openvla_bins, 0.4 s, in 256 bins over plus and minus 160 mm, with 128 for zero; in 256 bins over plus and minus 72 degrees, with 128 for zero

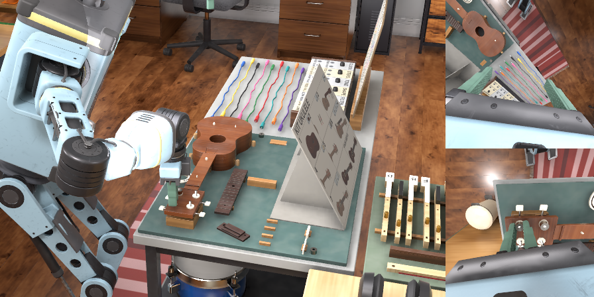R -123 124 1790, -1 87 49, 5 -49 87, 16. L -59 -443 2127, -1 87 49, -39 -46 80, 110. Base. Camera 1878, 1 -87 -49

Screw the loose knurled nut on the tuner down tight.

128 128 128 127 206 173 0 128 128 128 128 128 128 255 128 128 128
